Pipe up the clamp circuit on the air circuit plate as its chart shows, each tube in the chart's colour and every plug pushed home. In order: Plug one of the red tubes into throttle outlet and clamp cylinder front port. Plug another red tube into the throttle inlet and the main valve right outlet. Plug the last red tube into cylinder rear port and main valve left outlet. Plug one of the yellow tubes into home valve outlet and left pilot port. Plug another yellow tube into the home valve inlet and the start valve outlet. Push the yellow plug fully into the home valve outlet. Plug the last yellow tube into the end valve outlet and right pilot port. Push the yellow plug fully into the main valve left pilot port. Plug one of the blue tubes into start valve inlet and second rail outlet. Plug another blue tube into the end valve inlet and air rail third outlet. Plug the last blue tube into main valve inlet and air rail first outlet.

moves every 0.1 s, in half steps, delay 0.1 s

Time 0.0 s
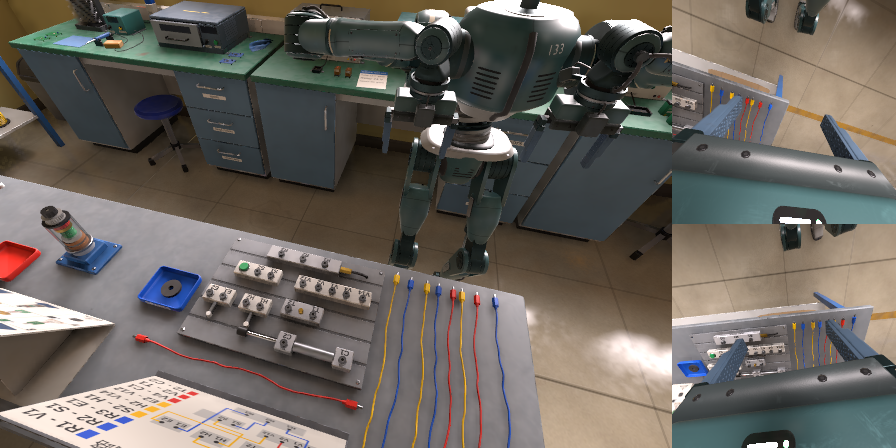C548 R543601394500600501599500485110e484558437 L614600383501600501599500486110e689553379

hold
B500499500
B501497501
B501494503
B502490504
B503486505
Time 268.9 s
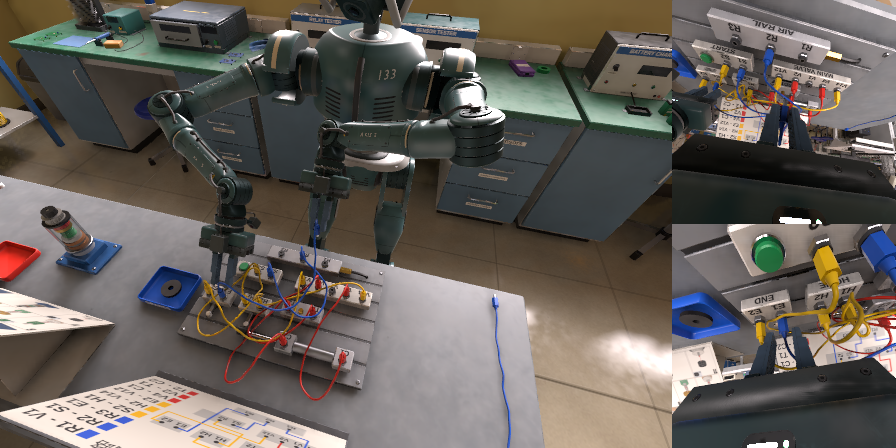C548 R437658346483577438597500474023e397602434 L491641371483576437596499473014e560573365

R508444553518500495517 L492504503
R499452562518500495500 L479512508
R488462570517500496500 L457522516
R477472575512500496500 L435534526e429524518
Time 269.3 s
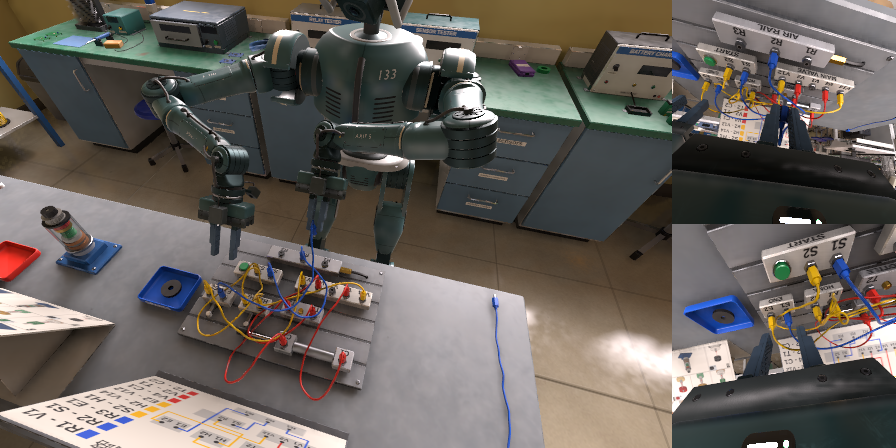C548 R437647359486584448597500474039e394595439 L488643372483576437596499474014e557574366

R469480581510500498500e476478573 L423542530e420530525
R466484583509500499500e478478579 L421546527501500502500e420542529
R466484580508500497500 L434548514e438540527
R467486582509500496500e491488587 L456546497
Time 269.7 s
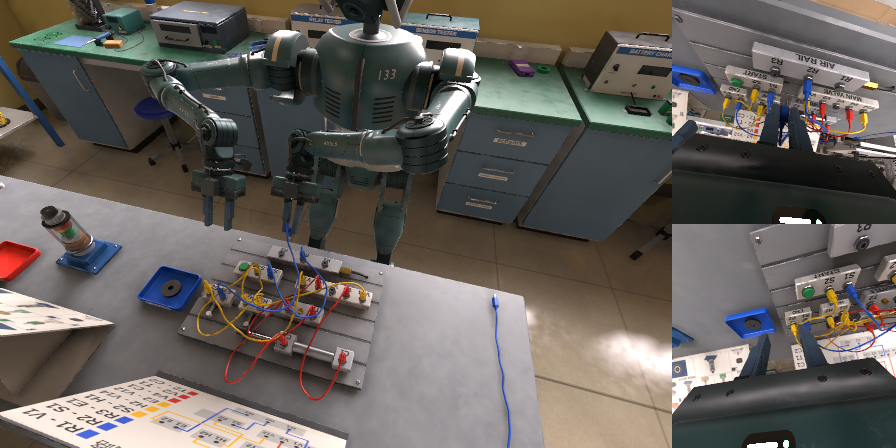C548 R431642377488588454597500474040e389591455 L471652378484576437597500474014e540581371

R469486578510500498500 L475538486
R470484575513500498500 L490528483
R473484563512502496500 L496514488e497502500
R483492542510502498500
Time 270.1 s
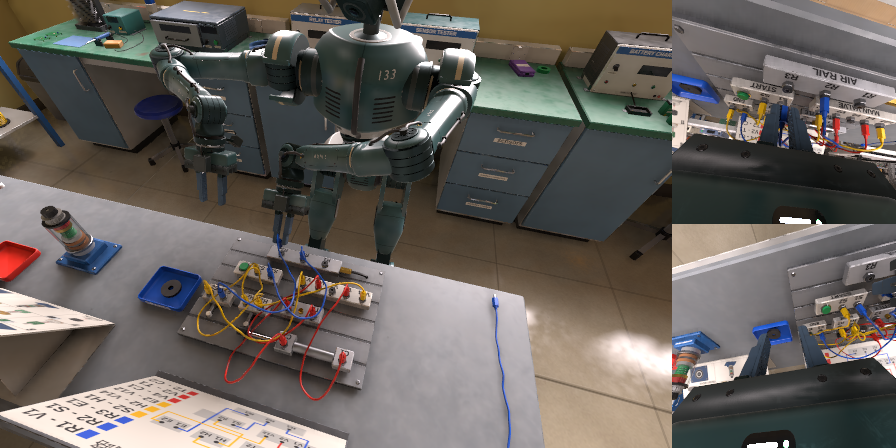C548 R424638394490592461597500474040e387588475 L466659375483576438596500474014e536588373

R489496522509500499500 L499500498
hold
hold
hold
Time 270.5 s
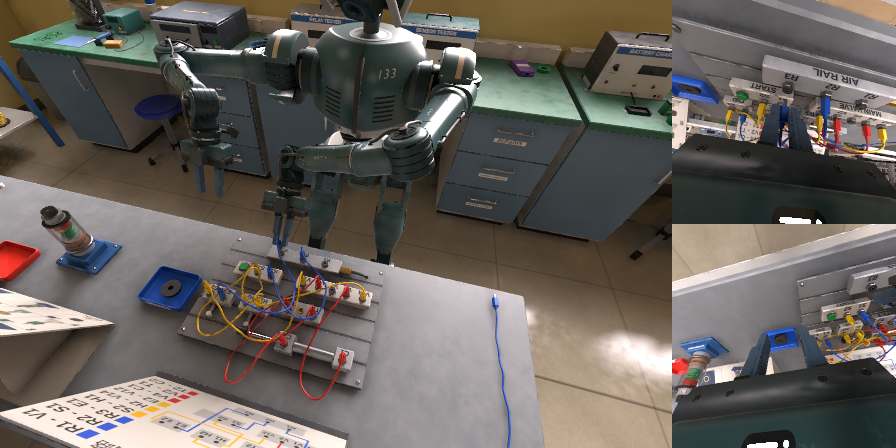C548 R422638398491593466596500474040e388587481 L466660375483576438596500473014e536587373

R500500500 L500504500
L501508502497500500500
L500514503496500501500
L500516503
L500516500
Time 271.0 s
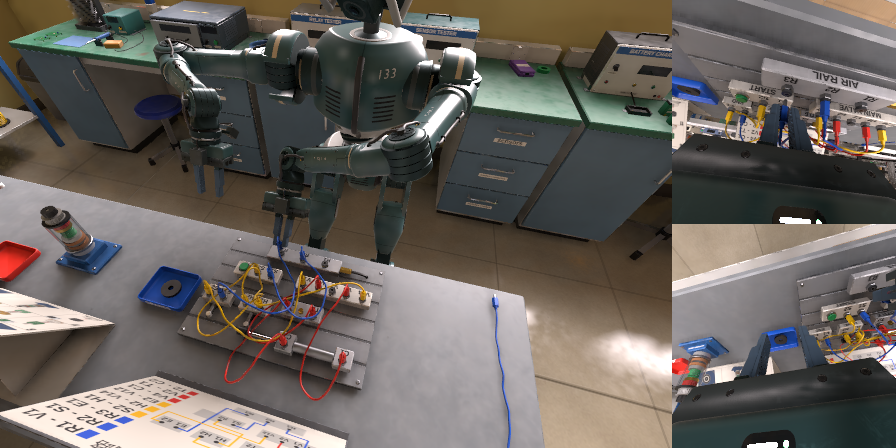C548 R422638398491593466596500474040e388587480 L466661375483575436596500473014e535589374

L500512500
L500508500499500498500
L499510498
L499508498500500500500
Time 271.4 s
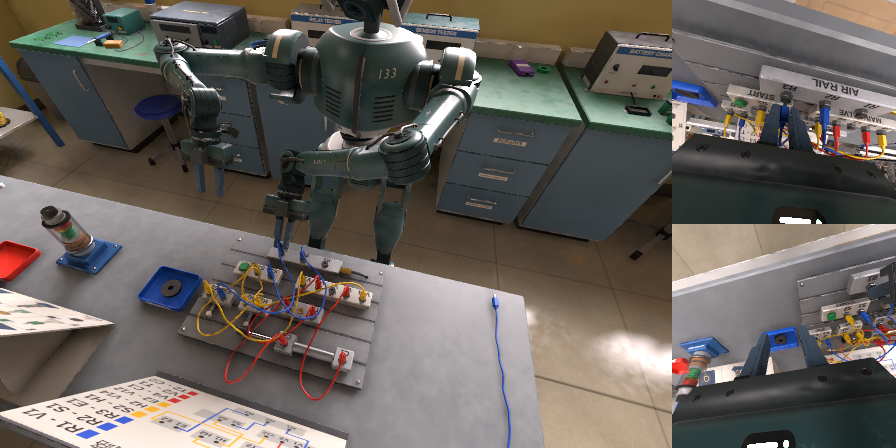C548 R422637398490593466596500474040e388587480 L466664375483575436596499474014e534590374

hold
hold
L500506500
L500510500
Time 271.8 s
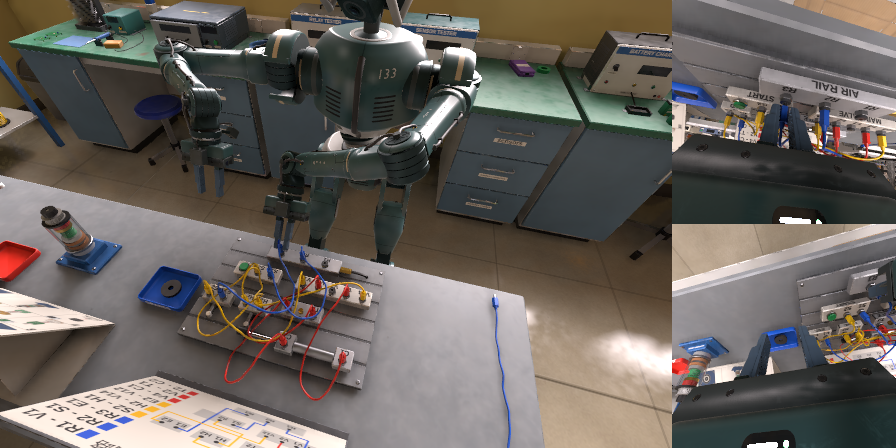C548 R422638398491593466596500474040e388587480 L466664375483575436597499474014e534591374

L500518500
L500524500e504524499
L500526500e506530498
L500520500e506524498
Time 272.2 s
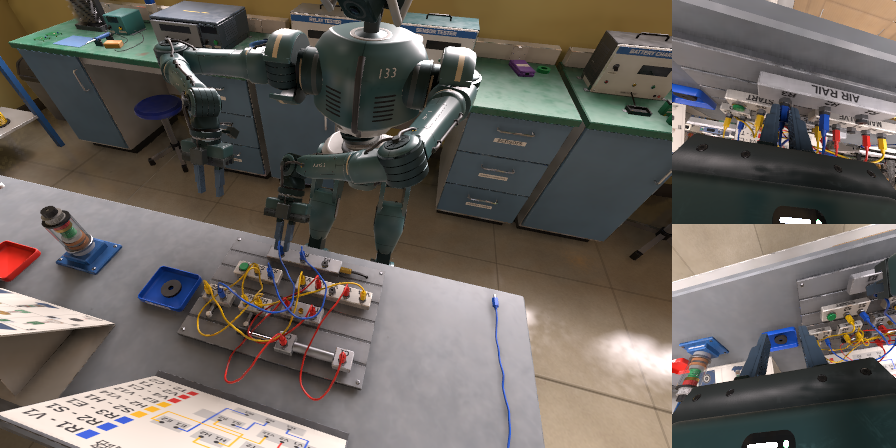C548 R422637398490593466596500474040e388587480 L466666375483573434597500474014e534593375

L500516500e508518497
L500510500e503504498
L500506500e502500499
L499500498
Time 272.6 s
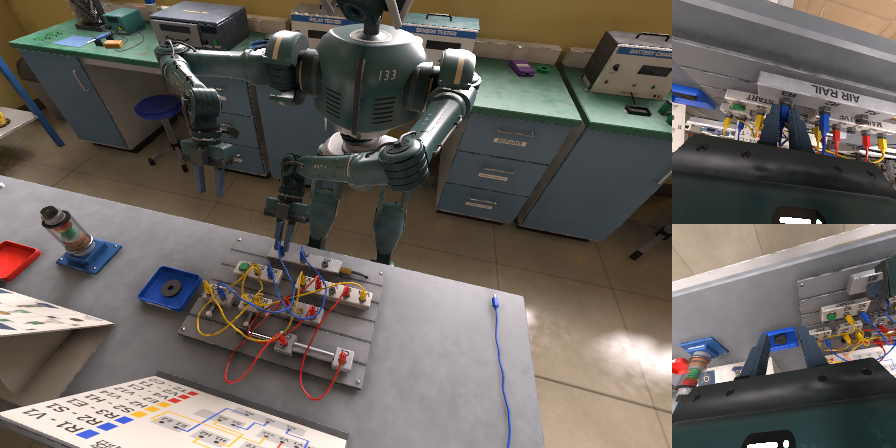C548 R422638398491593466596500474040e388588480 L466666375483574435597499474014e535595374

hold
hold
hold
L500500500500500500510
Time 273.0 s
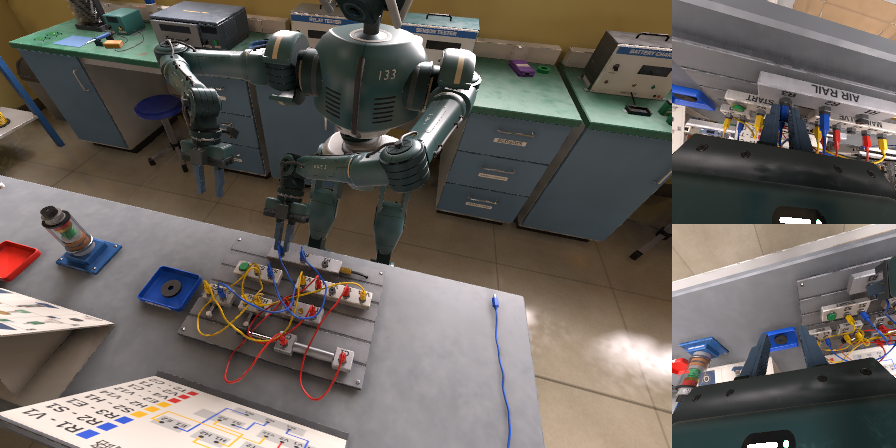C548 R422638398491593466596500474040e388588480 L466666375483575436596499474014e535595374

hold
hold
hold
L501496502
L504488509
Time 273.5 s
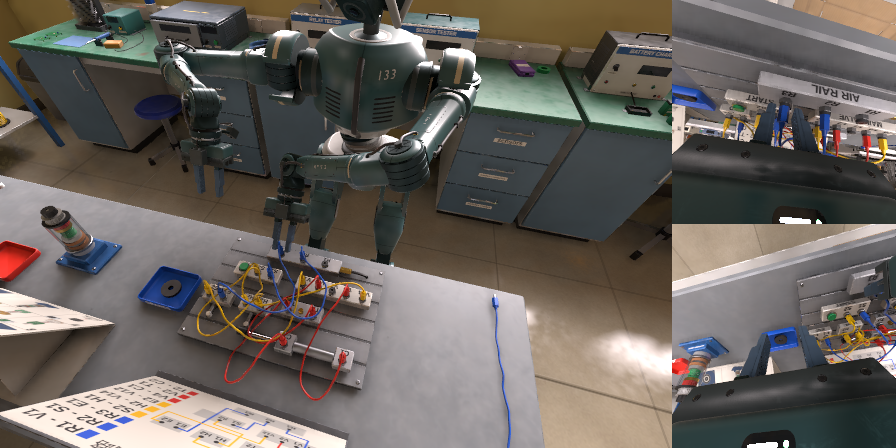C548 R422638398491593466596500474040e388588480 L466666375483575436596499474024e535595374

L505474521503500500500
L509458533506500498500
L513444540512500496500
L520434539521500495500
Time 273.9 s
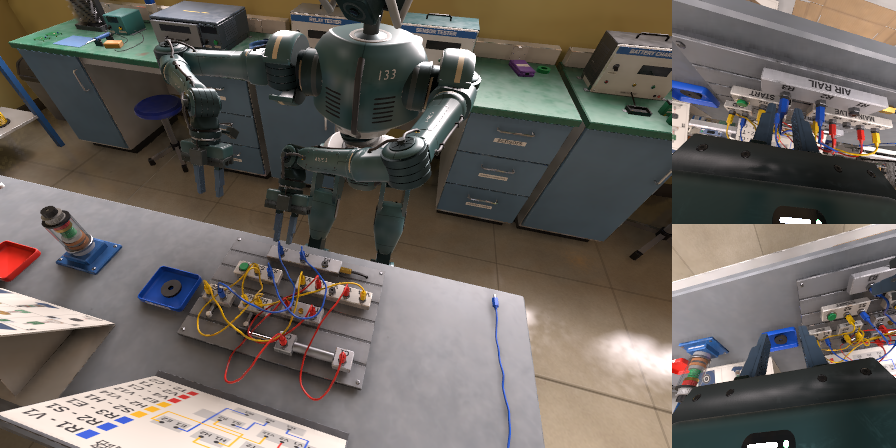C548 R422638398491593466596500474040e388588480 L468660380483576438596500474024e536592373

Re498500501 L540442528527500493513e541468478
L564460511529502489500
L583476496531504488500
L597488485531504488500
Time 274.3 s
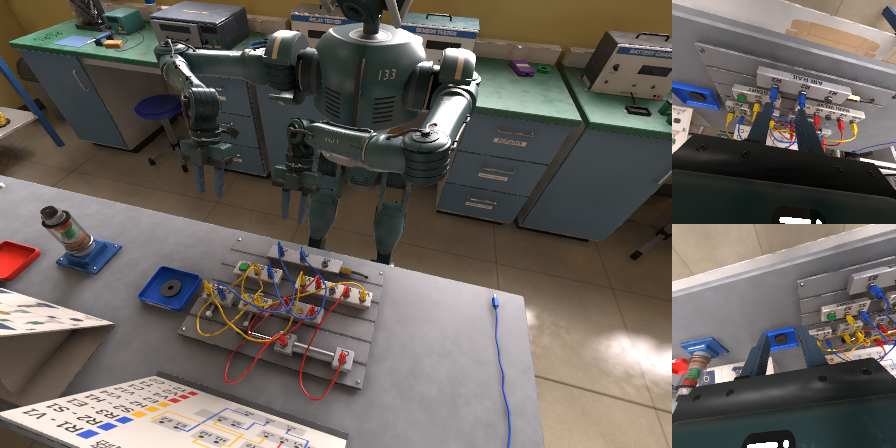C548 R422638398491593466596500474040e388588480 L476648386488587453596499473037e545586369

L605496479531504488500
L607496478531504488500e622500482
L607494478530502486500e617496493
L605494479528502488500e614498503
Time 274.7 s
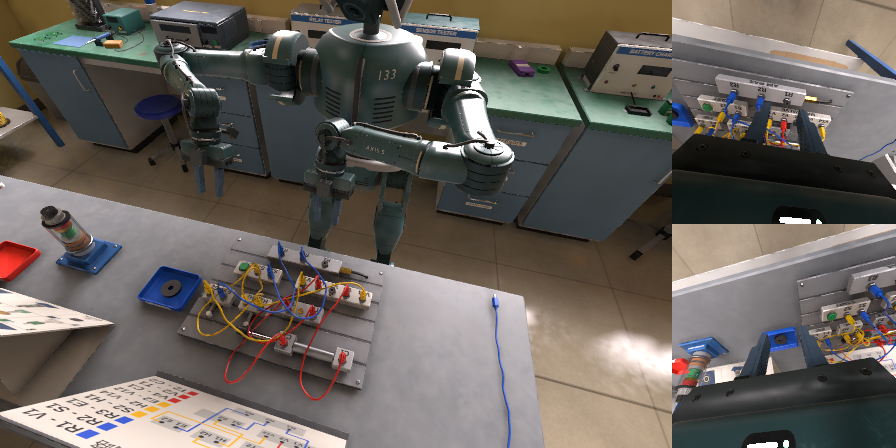C548 R422638398491593466596500474040e388588481 L499646382494597475595498469037e570586363

L607494481531504488500
L608494480531504488500
L607494478530504486500
L605494479530504486500
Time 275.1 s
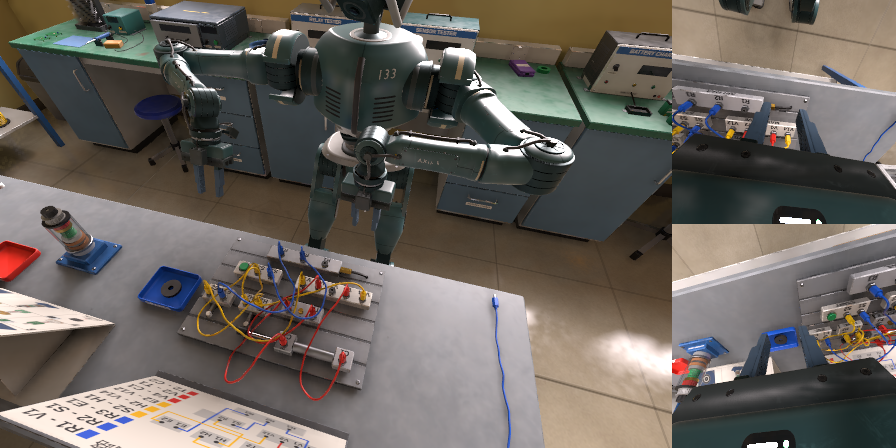C548 R422638398491593466596500474040e388588481 L522644377502600497594497466037e596587365

L604498478530504486500
L602504472530504486500
L599514467528504488500
L596522462528504488500e543508526
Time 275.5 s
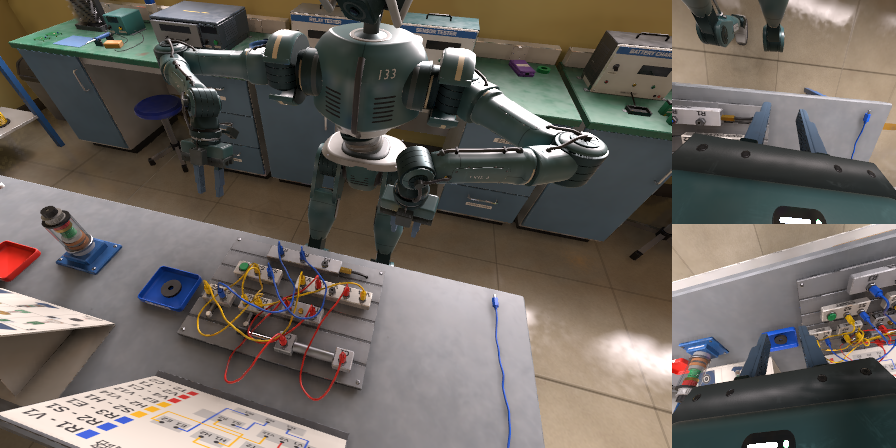C548 R422638398491593466596500474040e388588481 L545643372512597520592496462037e614588372

L594526460530502486500e527504518
L592528457528502488500
L592528457528504488500
L593528459528506488500e499494498
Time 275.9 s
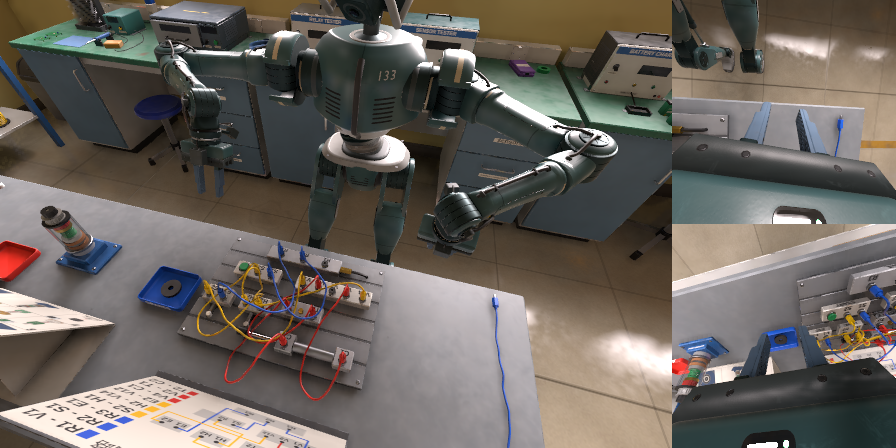C548 R422638398491593466596500474040e388588480 L567649363521589541591497459037e621590377

L592528457528504488500e488478489
L591526455528504488500e475482481
L588528458526506489500e468502479
L578532462522504489500e465520478
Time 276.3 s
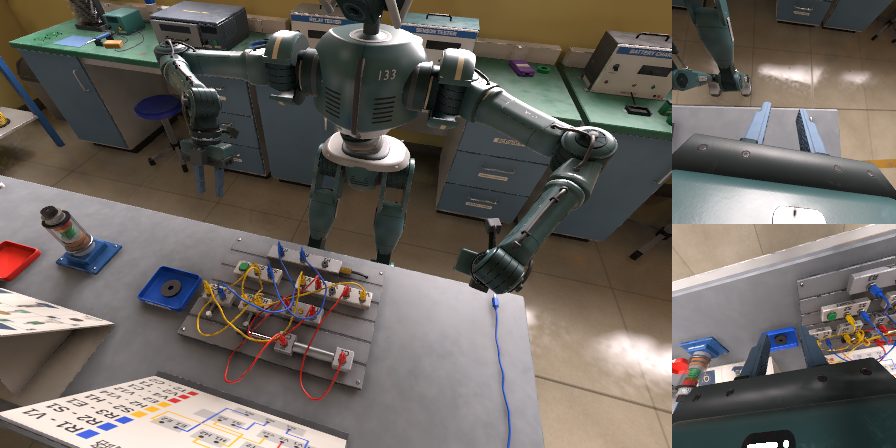C548 R422638398491593466596500474040e388588480 L588655354530575559590499456037e618588375

L560542470516504491500
L535550480510504493500
L515548490
L505538497
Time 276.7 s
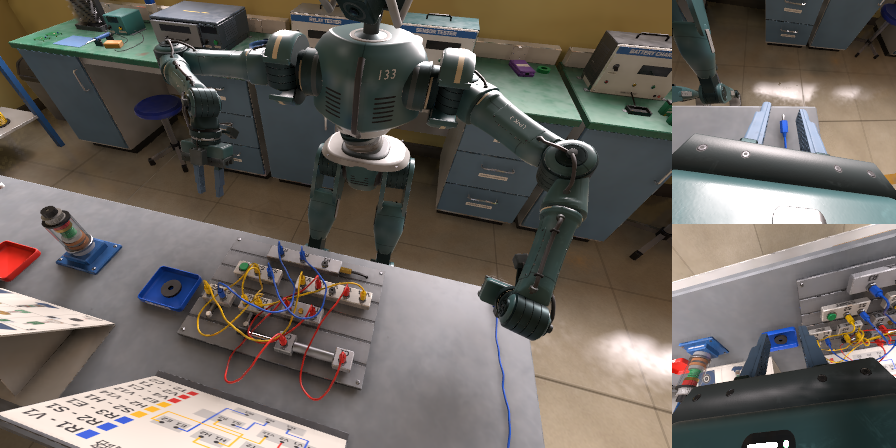C548 R422638398491593466596500474040e388588480 L601663347535564568589501454037e611594371

L500522500
L499510498
L499502498500500500500
hold
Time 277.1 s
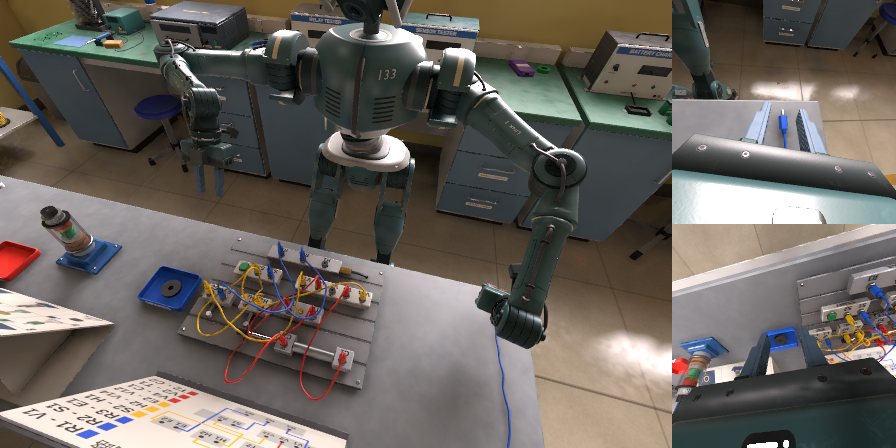C548 R422638398491593466596500474040e388588480 L601669347536564568588500453037e609597371

hold
L500506500500500500490
L502512499500502500500
L503520498500504500500
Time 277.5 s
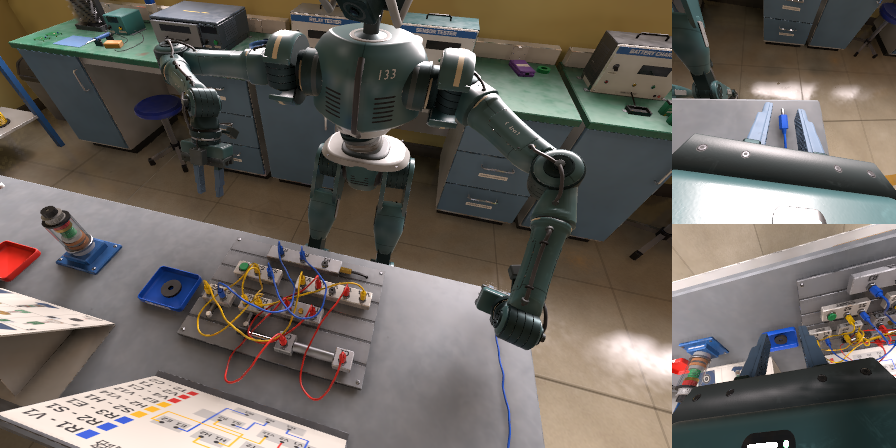C548 R422638398491593466596500474040e388588480 L601670347536564568588500453028e609598371

L505526497500504500500
L506528498500504500500
L503524498
L502518499
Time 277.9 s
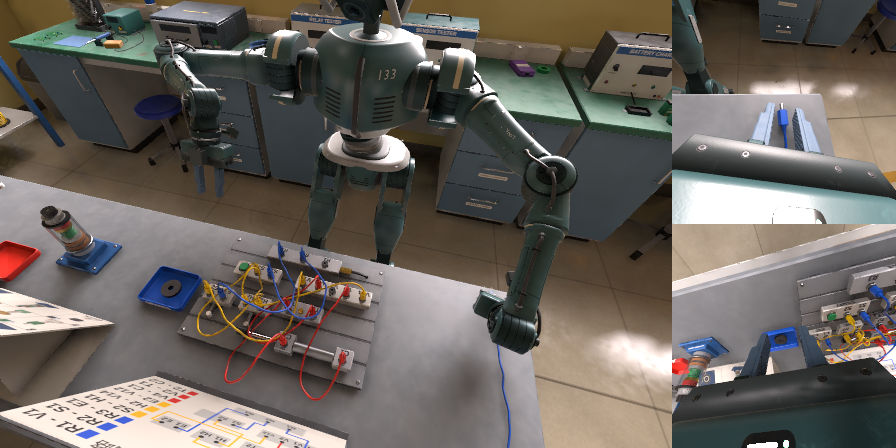C548 R422638398491593466596500474040e388588480 L603675346538564567587500451027e607601370

L500510500
L500504500
hold
L500500500500500500474
hold
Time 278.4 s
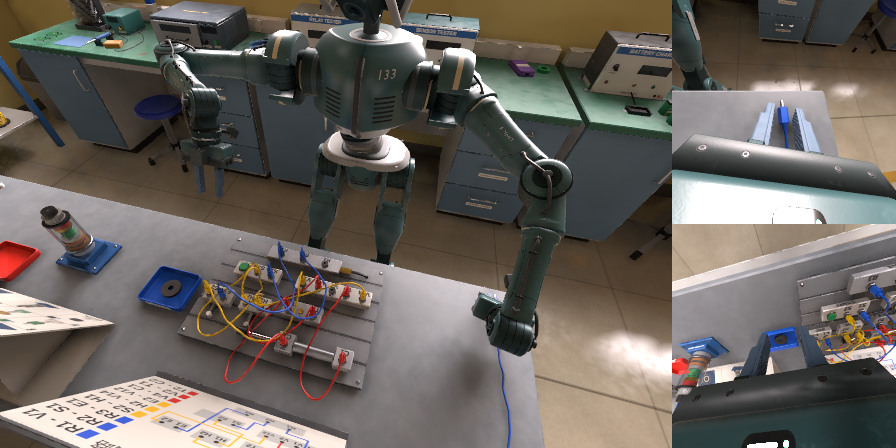C548 R422638398491593466596500474040e388588480 L603677346538564567587500451027e606602370

hold
hold
hold
hold
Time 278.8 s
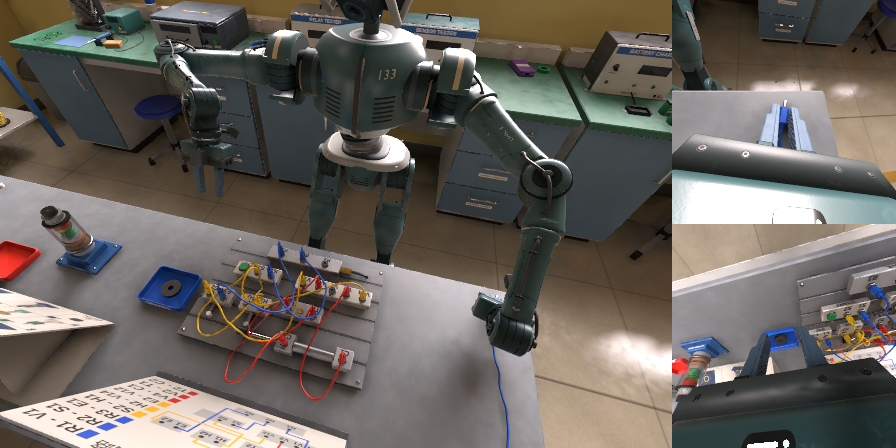C548 R422638398491593466596500474040e388588480 L603677346538564567587500451014e606602370

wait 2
L500488500
L498474501498500501500
L492456503492500503500e530458508
L487440506487500506500
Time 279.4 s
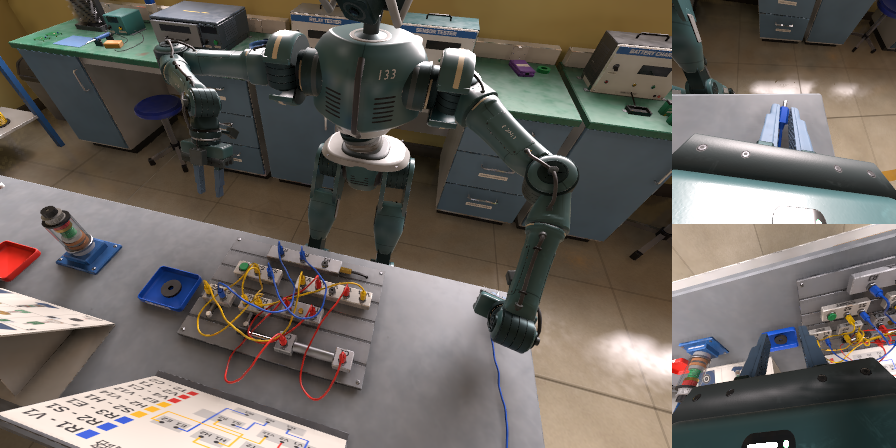C548 R422638398491593466596500474040e388588480 L602673346537565566587500451014e607601370

L481434511480502514500
L475436513474502518500
L472436515471500518500
R503500500500500500516 L469436515471500518500
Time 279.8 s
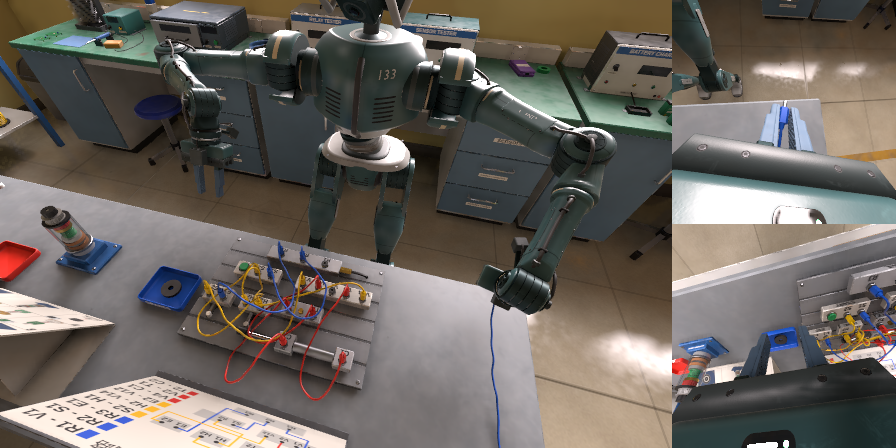C548 R422638398491593466596500474040e388588480 L598659349531579553586500449014e620589376

R515502497502498499500 L469436515472502520500
R533504491503494498500 L469436515471502521500
R557508484505490497500 L470436514471502521500
R580512478507486495500 L470434514469502519500
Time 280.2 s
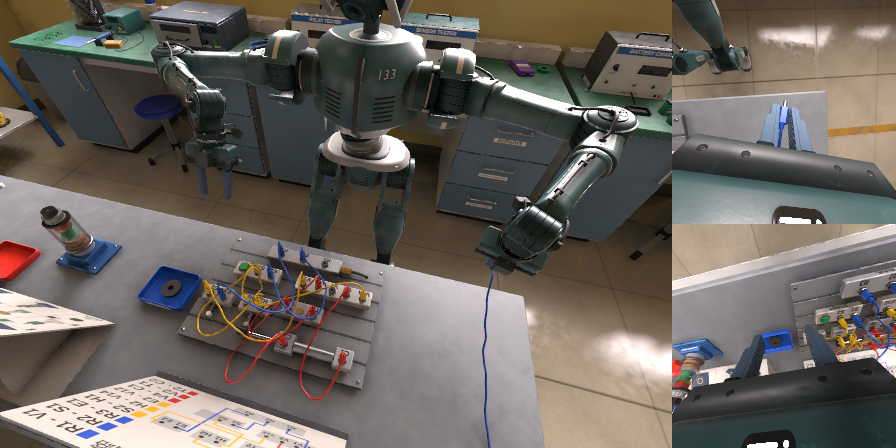C548 R427638397493594467597499477056e388588477 L590644352518593532585501448014e632583387

R590512475507486495500 L470434514471502518500
R593512476502486496500 L469434512472502520500
R598512475498484494500e518500404 L468432513471502521500
R596512476497484495500e523502408 L469432515469500519500e521490537
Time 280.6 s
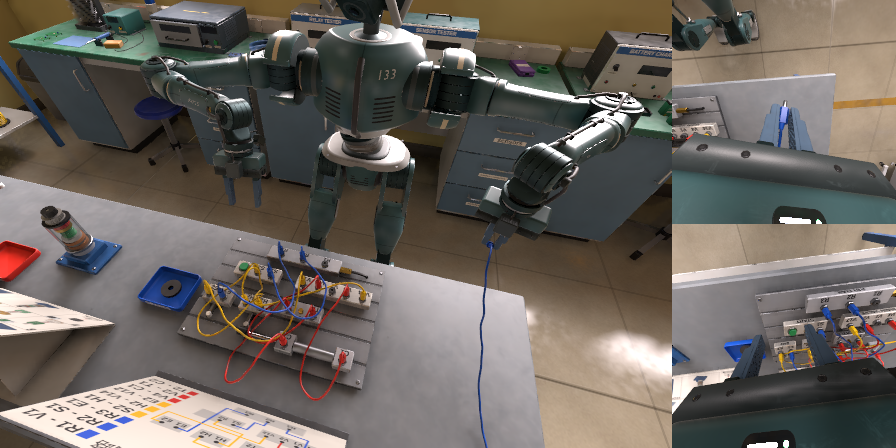C548 R448641391499595469599497488056e388590457 L584629355504600509584502446014e639581396

R595512475493484497500e530510408 L469432515469500519500
R595514475489484498500 L470432514472502520500
R595512475483484500500 L470432514472504520500
R595512475480484499500 L469430512469502519500
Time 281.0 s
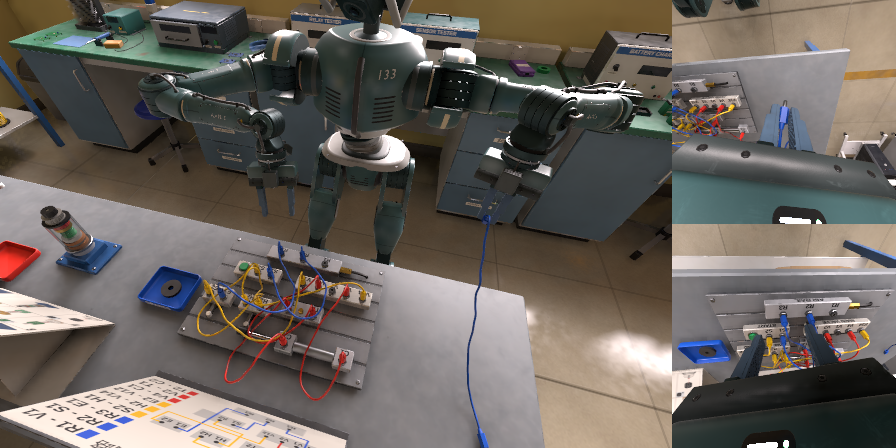C548 R469644386505593464600495500056e395591436 L577614358489598486584502445014e644580404

R596512476478484501500 L474428508469502519500
R594512478478484501500e563516423 L481424504471502521500
R593512476483484500500 L488424501472502520500
R595510475490484500500 L493426497474502516500
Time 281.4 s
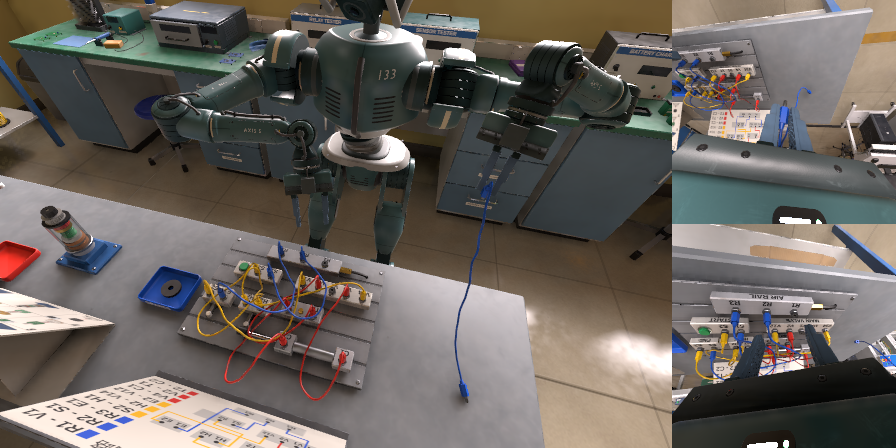C548 R490647380510586450599496513056e408596417 L571597359474590464583501444014e646581409

R596512476493484500500 L498436497481502511500
R596512476492484499500 L498446497487500509500
R594512478493484497500e572514459 L498454497490500507500
R594512478493484497500e577506463 L499456498492500506500
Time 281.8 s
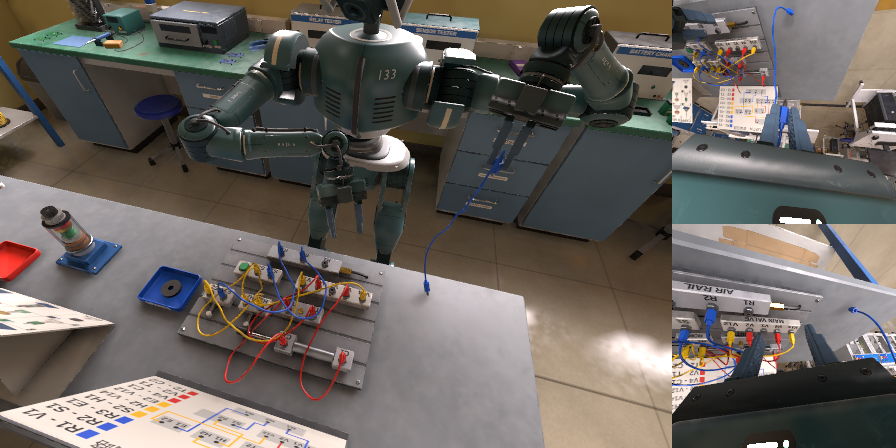C548 R512650375516583447597497525056e426601404 L571583359467581452582500443014e647580411

R593512476492484499500 L500458500493500505500
R593510476493482500500 L500456500493502505500
R595510475494482499500 L499450498495502503500
R594512478493484497500e573510485 L499446498496500501500
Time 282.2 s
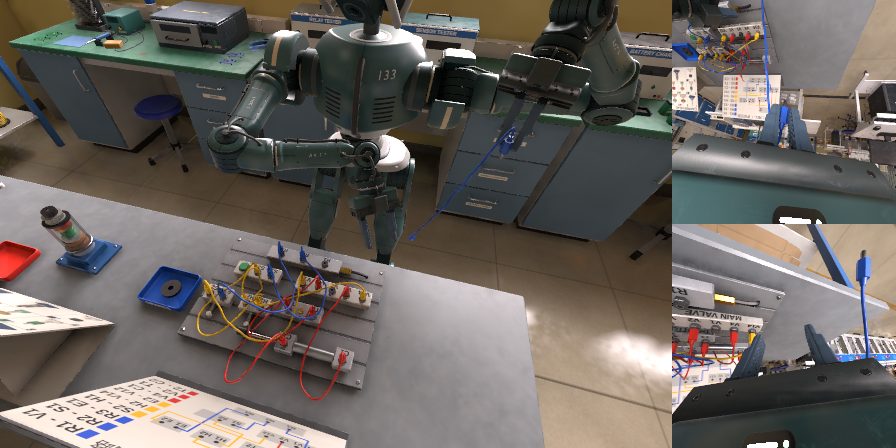C548 R533652369523580445593499537056e443603397 L570573358463578449582500442014e646578409

R592512477493484497500e575504489 L500442500
R585510479494486499500e569504493 L500442500e486466488
R564508484494490499500e552506498 L500454500
R539506490496492498500 L500470500
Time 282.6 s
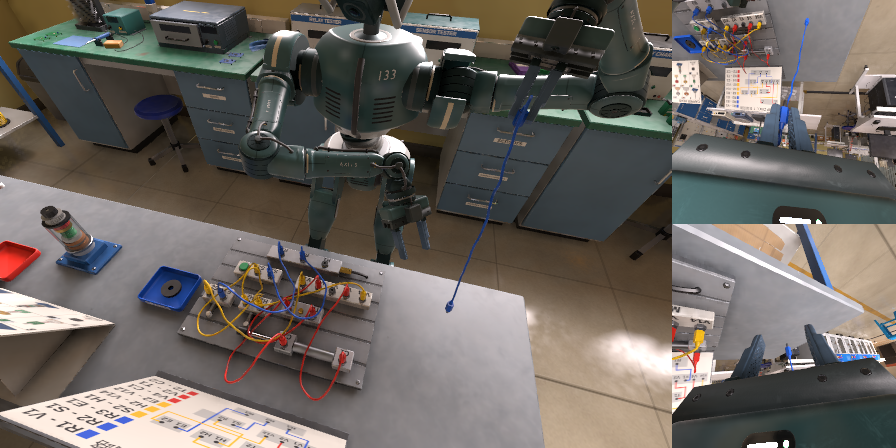C548 R552655365530577444588500547056e460604394 L570561358463577447582500442014e643571406

R518502495 L498486501
hold
hold
hold
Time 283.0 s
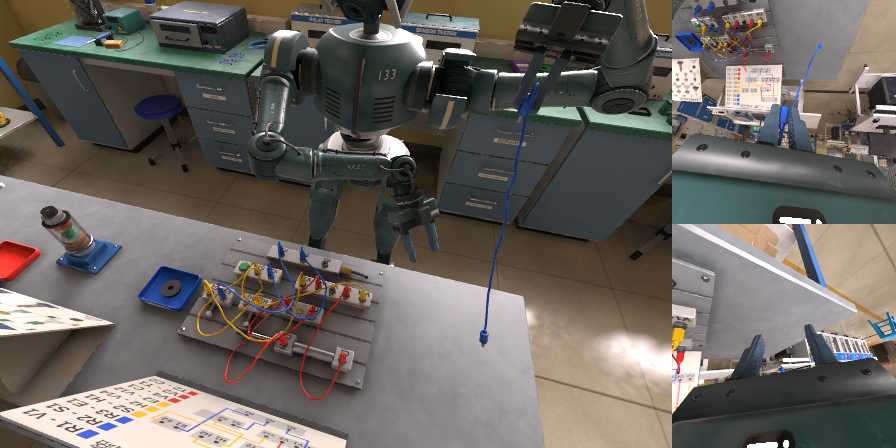C548 R556655364532577444587500550056e464605394 L570558358463577447582499442014e642569405

hold
hold
hold
hold
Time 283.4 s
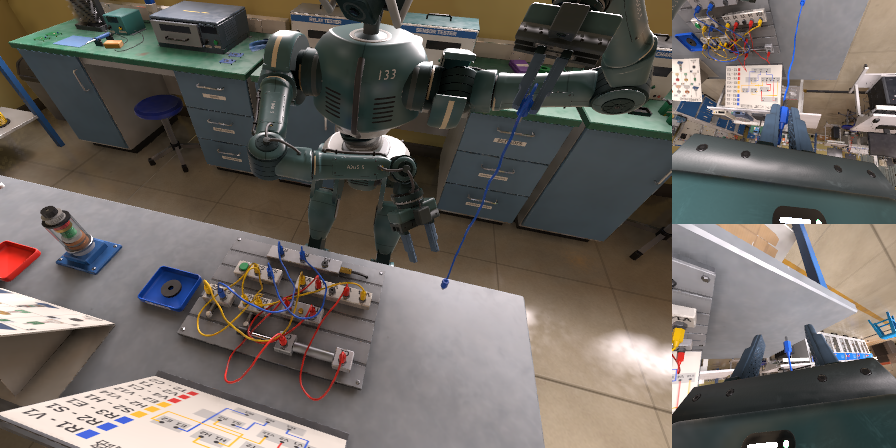C548 R556655364532577444587500550056e464605394 L570558358463577447582500442014e642569405

hold
hold
hold
hold
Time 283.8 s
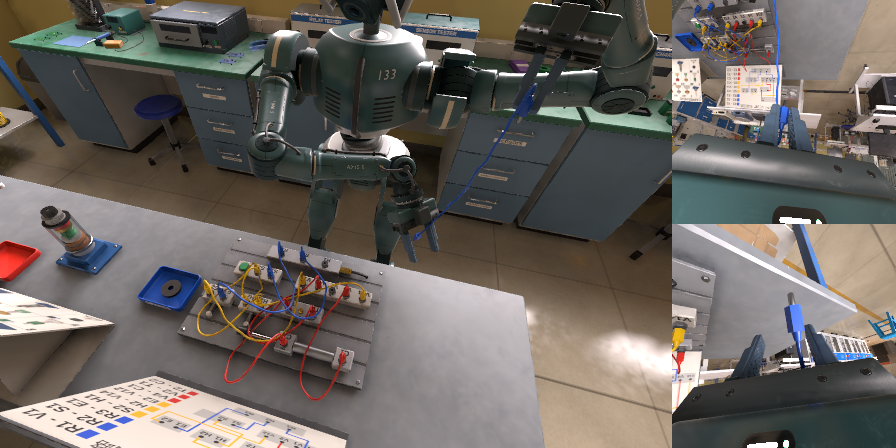C548 R556655364532577444587500549056e464605394 L570558358463577447582500442014e642569405

hold
hold
hold
hold
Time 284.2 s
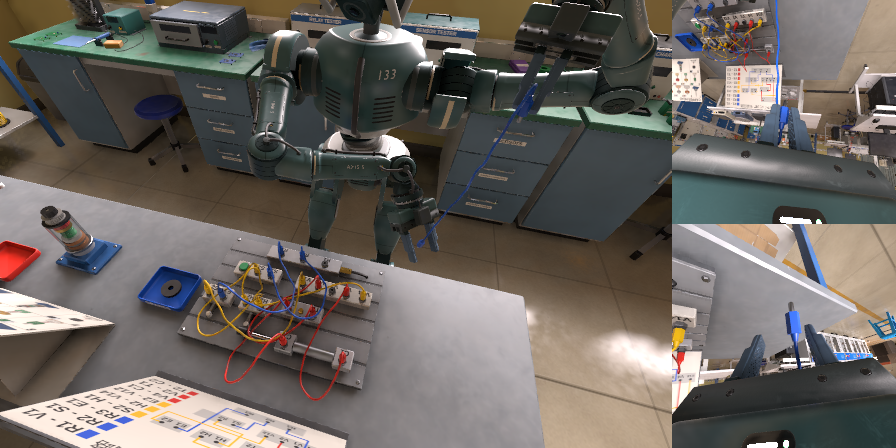C548 R556655364532577444587500549056e464605394 L570558358463577447582500442014e642569405

hold
hold
hold
hold
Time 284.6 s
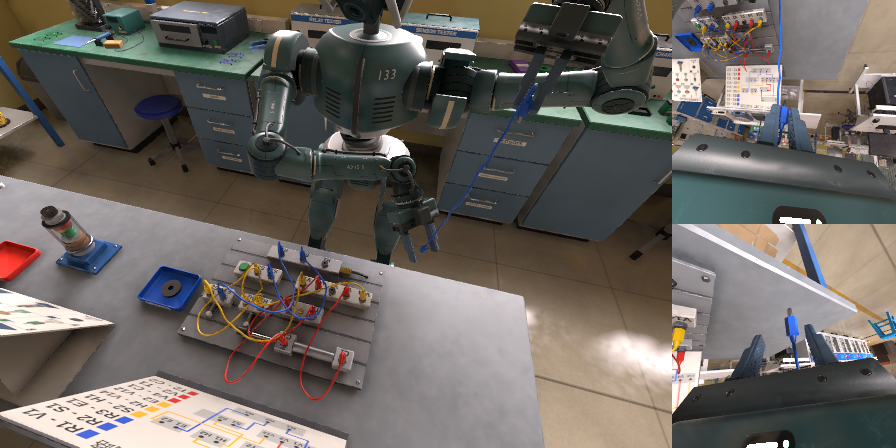C548 R556655364532577444587500549056e464605394 L570558358463577447582500442014e642569405

hold
hold
hold
hold
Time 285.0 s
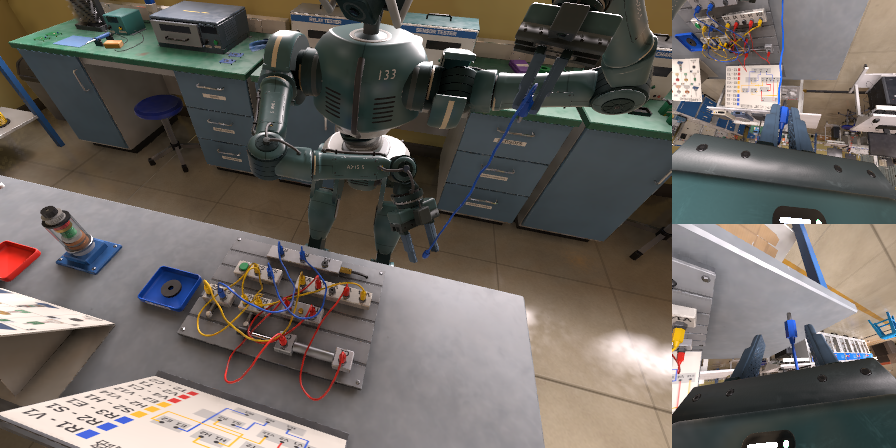C548 R556655364532577444587500549056e464605394 L570558358463577447582500442014e642569405

hold
hold
hold
hold
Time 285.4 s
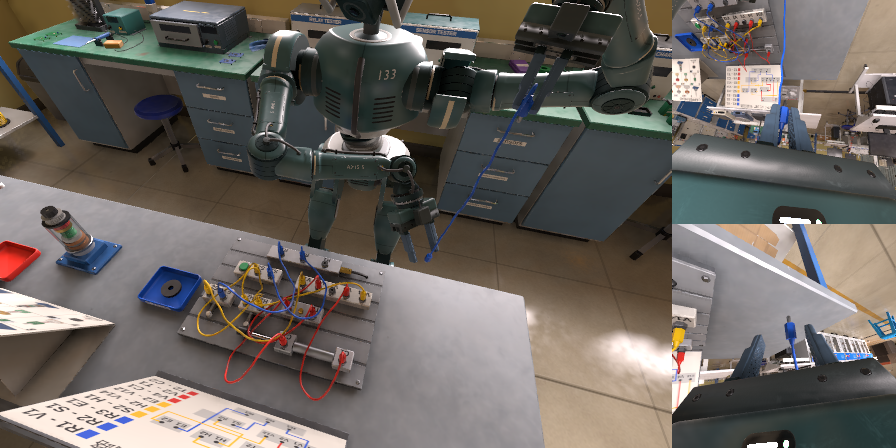C548 R556655364532577444587500549056e464605394 L570558358463577447582500442014e642569405

hold
hold
hold
hold
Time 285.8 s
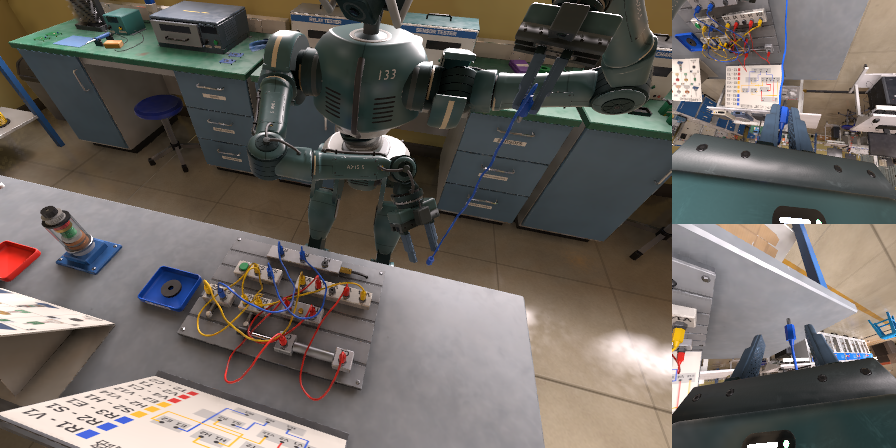C548 R556655364532577444587500549056e464605394 L570558358463577447582500442014e642569405

hold
hold
hold
hold
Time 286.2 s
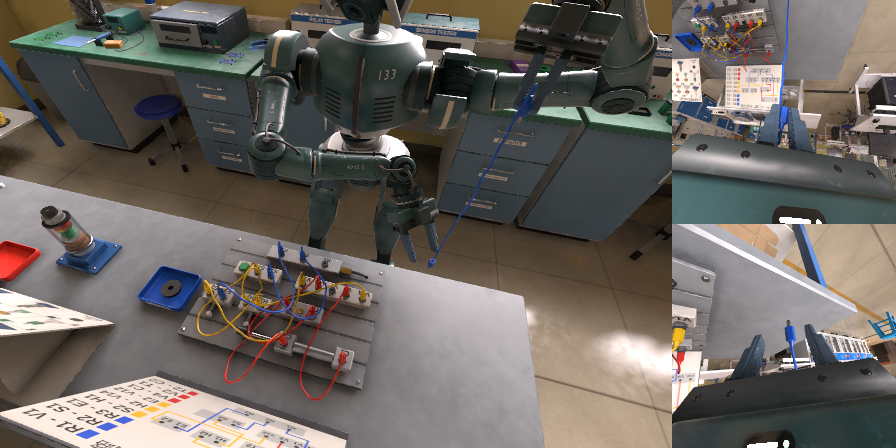C548 R556655364532577444587500549056e464605394 L570558358463577447582500442014e642569405

hold
hold
hold
hold
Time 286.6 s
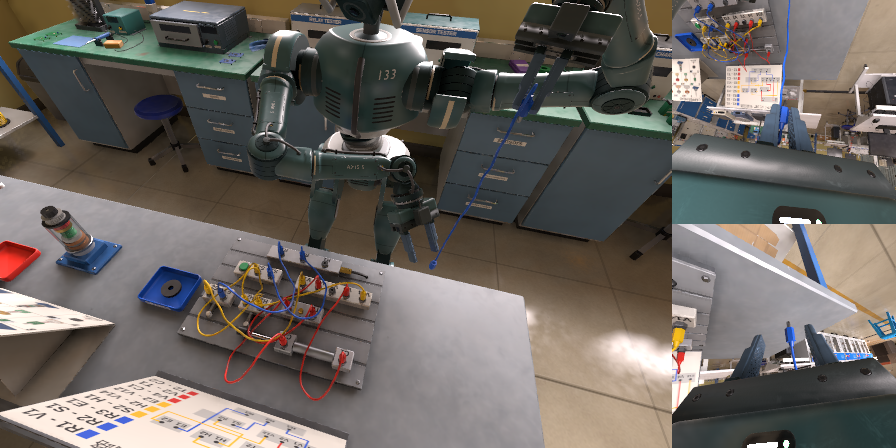C548 R556655364532577444587500549056e464605394 L570558358463577447582500442014e642569405

hold
hold
hold
hold
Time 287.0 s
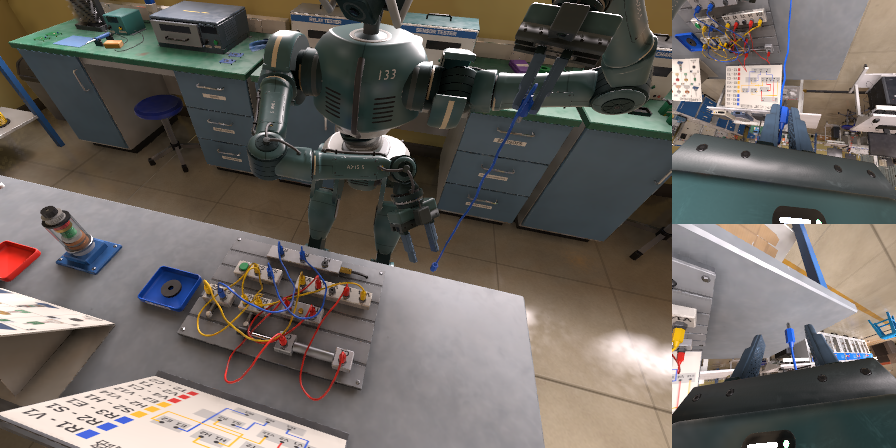C548 R556655364532577444587500549056e464605394 L570558358463577447582500442014e642569405

hold
hold
hold
hold
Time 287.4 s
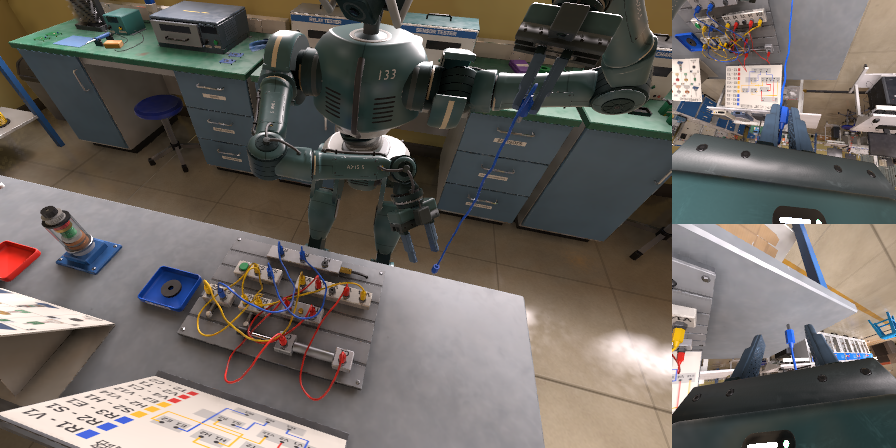C548 R556655364532577444587500549056e464605394 L570558358463577447582500442014e642569405

hold
hold
hold
hold
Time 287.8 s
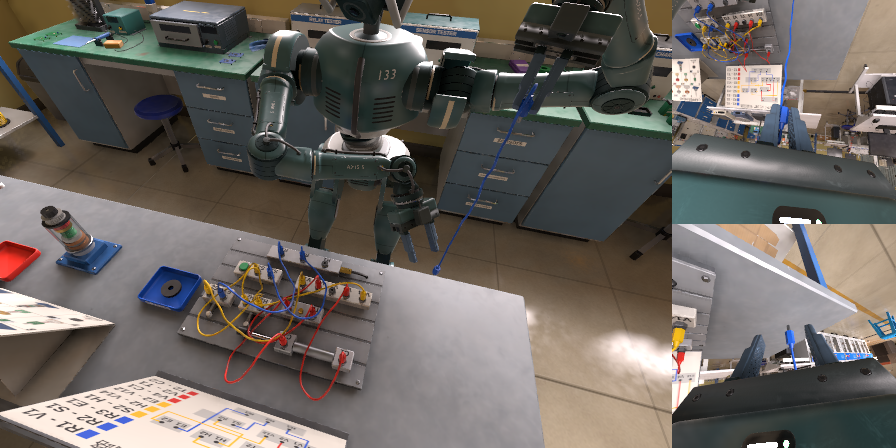C548 R556655364532577444587500549056e464605394 L570558358463577447582500442014e642569405

hold
hold
hold
hold
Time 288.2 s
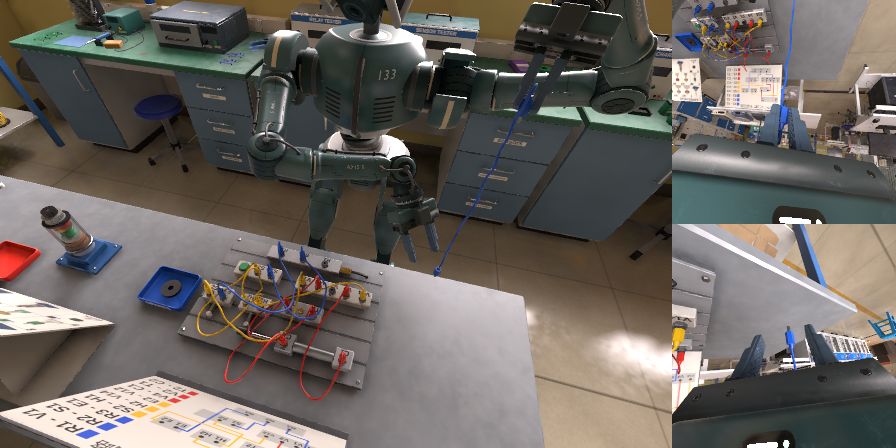C548 R556655364532577444587500549056e464605394 L570558358463577447582500442014e642569405

hold
hold
hold
hold
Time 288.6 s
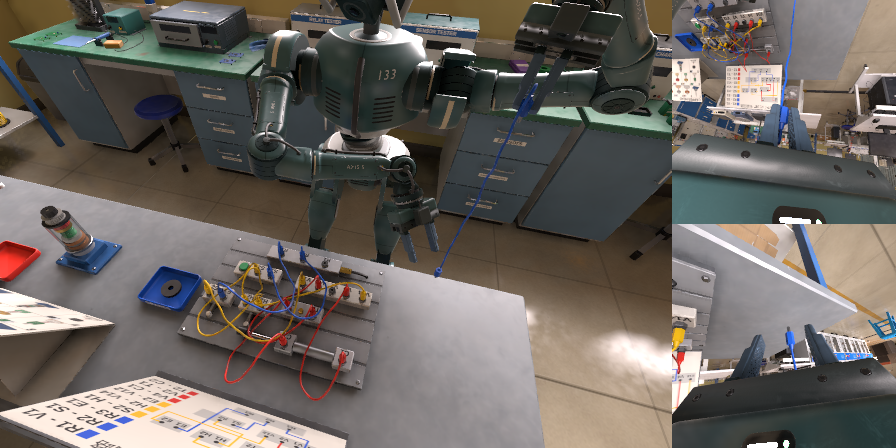C548 R556655364532577444587500549056e464605394 L570558358463577447582500442014e642569405

hold
hold
hold
hold
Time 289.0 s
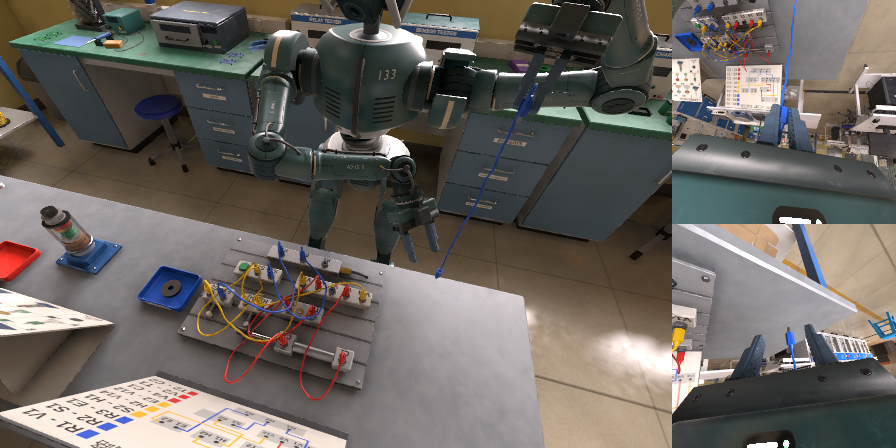C548 R556655364532577444587500549056e464605394 L570558358463577447582500442014e642569405

hold
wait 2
R504504492500500500478
R511508485502500499474
R520514473
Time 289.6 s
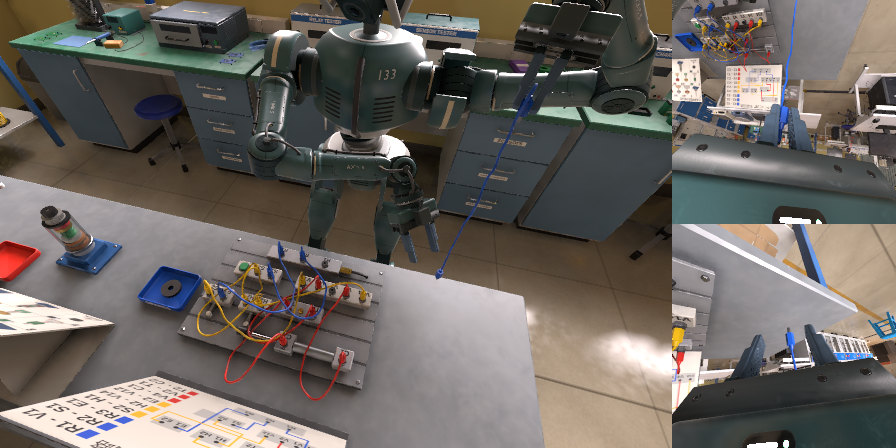C548 R556655363532576444587500549052e465605394 L570558358463577447582499442014e642569405

R528514463504500499500
R526512460
R522506465
R516502474 L500500500
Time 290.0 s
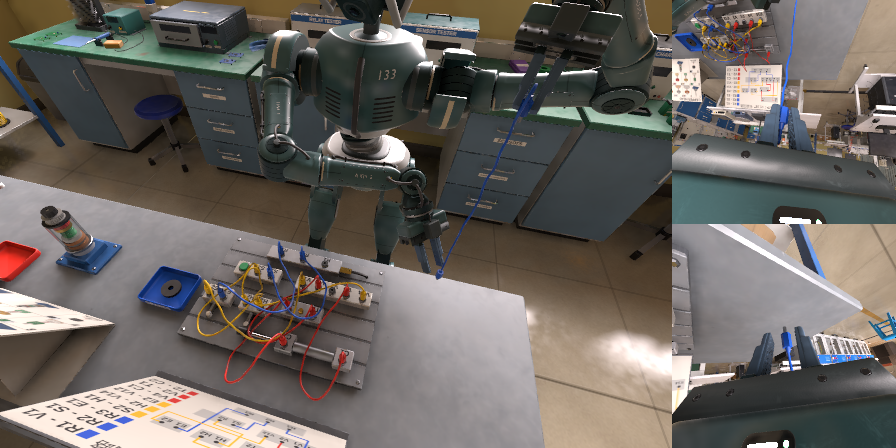C548 R562658355532578446587498549030e470607395 L570558358464577447582499442014e642569405

R510500483
hold
hold
R500500500500500500470
